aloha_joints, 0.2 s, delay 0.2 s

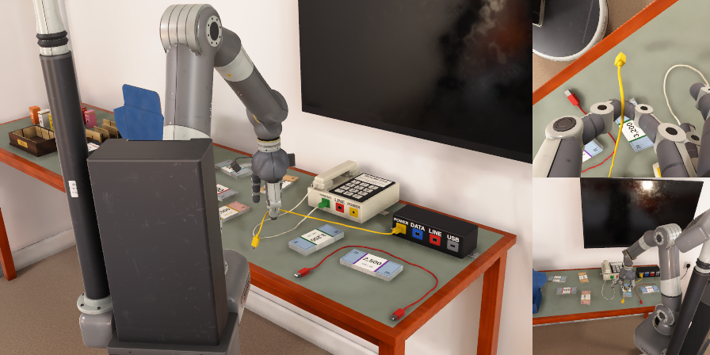R joints 7 11 -10 125 -11 52 -50, 455 -116 141, 0 0 -100, 96 30 0, 0, tips 0 -9 176, 30 94 176, 0 7 180, -30 94 176. Torso joints 671. Base. Camera -1084 -354 905, 91 15 -40, 14 -99 -5
[0.120, 0.183, -0.179, 2.186, -0.189, 0.903, -0.869, 0.00, 0.000, -0.009, 0.176, 0.030, 0.094, 0.176, 0.000, 0.007, 0.180, -0.030, 0.094, 0.176, 0.671, 0.000, 0.000, 0.000]

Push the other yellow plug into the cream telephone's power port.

[0.143, 0.265, -0.176, 2.155, -0.150, 0.845, -0.888, 0.00, 0.000, 0.011, 0.166, 0.030, 0.094, 0.176, 0.000, -0.027, 0.160, -0.030, 0.094, 0.176, 0.671, 0.000, 0.000, 0.000]
